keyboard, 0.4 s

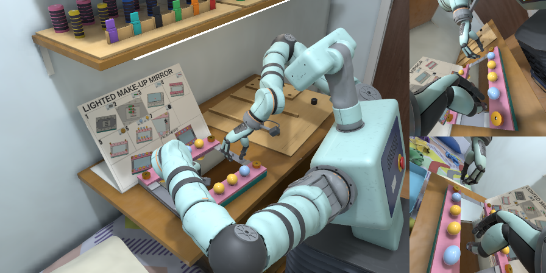R 64 648 843, 0 100 0, -100 0 -9, 19, tips 13 24 104, 18 55 105, 4 55 105. L -58 644 700, 0 100 1, -24 1 -97, 5, tips 13 -31 104, 18 -48 105, 3 -48 105. Base. Camera 754, -3 56 83, 100 5 0

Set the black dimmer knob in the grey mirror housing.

R> d46 f5 w103 q17 z17 thumb 0 -1 0 index 0 1 0 middle 0 1 -1 L> a49 r12 s53 q36 x1
